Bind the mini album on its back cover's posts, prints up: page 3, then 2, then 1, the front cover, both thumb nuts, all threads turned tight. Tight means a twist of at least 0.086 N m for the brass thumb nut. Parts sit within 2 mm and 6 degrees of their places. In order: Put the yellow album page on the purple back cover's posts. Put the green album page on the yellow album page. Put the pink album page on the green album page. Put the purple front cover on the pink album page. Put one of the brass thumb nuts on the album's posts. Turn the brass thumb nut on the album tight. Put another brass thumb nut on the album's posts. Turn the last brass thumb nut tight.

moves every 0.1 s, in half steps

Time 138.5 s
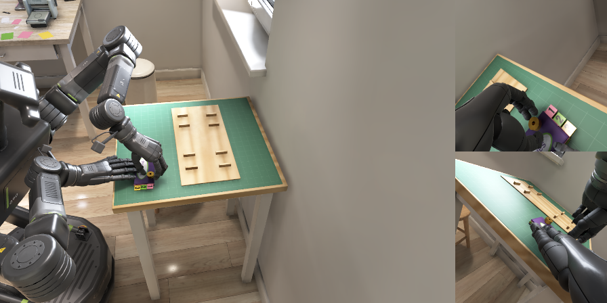C544 R417702411513597522582477552030t555604575i527643597m504653602r482645597l460623585e422648315 L451689411500600499400500510026t515473624i523432625m506432625r490459566l478461559e422627492

L500498496500392500500
L497498496501392503500
L498500499501394503500e514466398
L500500500502392501500
Rm499487512 L500496500500394500500e508486419
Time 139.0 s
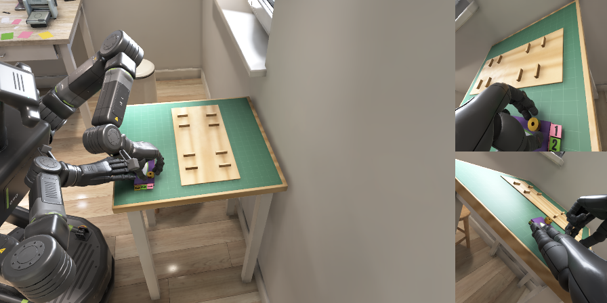C544 R417701411513597522582476552030t555604575i527643597m505653602r483645597l460623585e422648315 L452688411501600500436500423026t515473624i523432625m506432625r490459566l478461559e429618466

L498500499499394502500e503488430
L500498500500402500500e495484440
L500498500500420500500
Rm498487512 L500498500500446500500
L500500500500474500500
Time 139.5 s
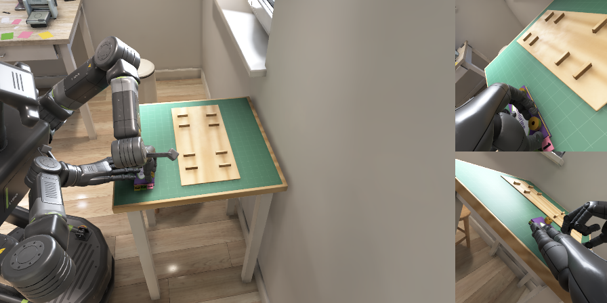C544 R417702411513597522582477553030t555604575i527643597m505653602r483645597l460623585e422648315 L452688411500600500509500400026t515473624i523432625m506432625r490459566l478461559e429616454

hold
R495516497
hold
Lt500498500i501503500m500504500
L497500501500502500500t500492500i501509500m500510500
Rr499492509 L497500501500506500500t500499500i500501500m500501500
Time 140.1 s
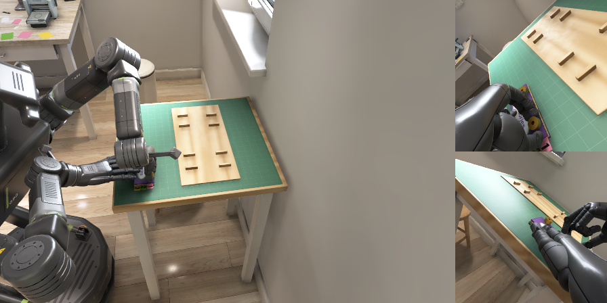C544 R417701411513597522582477553030t555604575i527643597m505653602r483645597l460623585e422648315 L452688411501600500512500401020t515471624i524436625m506436625r490459566l478461559e429616454

L500500500500510500500t501493498i499501499m500502498r500500498l501500499
L501500498500520500500t501487495i498504497m499505496r500500497l501500497
Rr499490509 L498500499500538500500t502481493i499509497m499509496r500500497e494494508
Rr499490510 L497498501500560500500t501485495i499507498m500508497r500500497l501500497
Rr499491509 L497498501500582500500t500490497i499505499m500507498r500500497
